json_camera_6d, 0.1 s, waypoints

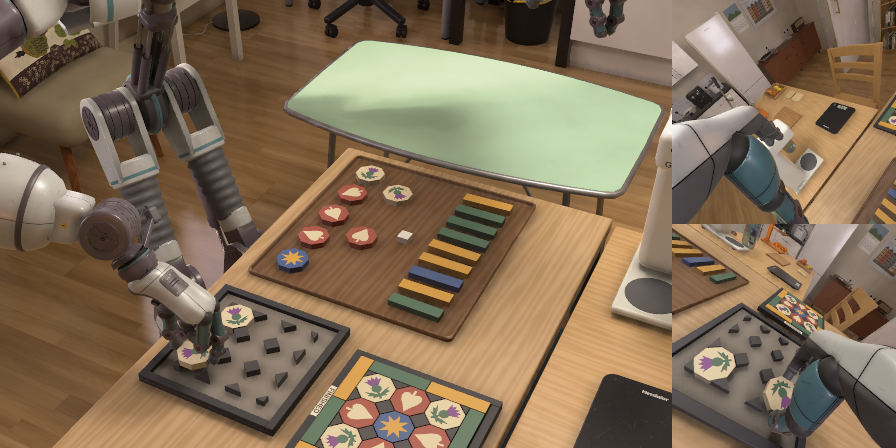R -232 204 1555, 2 80 60, 88 27 -39, 34, tips 21 20 153, 21 94 155, 9 56 79. L 379 -346 1531, 1 80 59, -65 -45 62, 119, tips 22 14 152, 30 -130 154, 6 -130 154. Camera 1135, -1 -80 -59
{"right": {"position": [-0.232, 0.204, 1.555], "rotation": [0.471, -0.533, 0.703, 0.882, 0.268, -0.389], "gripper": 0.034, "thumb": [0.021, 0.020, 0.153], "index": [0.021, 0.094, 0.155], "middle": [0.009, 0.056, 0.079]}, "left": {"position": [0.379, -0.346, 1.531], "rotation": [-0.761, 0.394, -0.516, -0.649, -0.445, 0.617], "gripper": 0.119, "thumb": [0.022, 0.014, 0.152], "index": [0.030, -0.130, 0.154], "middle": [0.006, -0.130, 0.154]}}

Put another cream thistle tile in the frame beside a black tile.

{"right": {"position": [-0.232, 0.206, 1.559], "rotation": [0.469, -0.532, 0.705, 0.883, 0.266, -0.386], "gripper": 0.019, "thumb": [0.022, 0.031, 0.152], "index": [0.023, 0.084, 0.154], "middle": [0.009, 0.056, 0.079]}, "left": {"position": [0.378, -0.347, 1.531], "rotation": [-0.761, 0.393, -0.516, -0.649, -0.446, 0.617], "gripper": 0.119, "thumb": [0.022, 0.014, 0.152], "index": [0.030, -0.130, 0.154], "middle": [0.006, -0.130, 0.154]}}
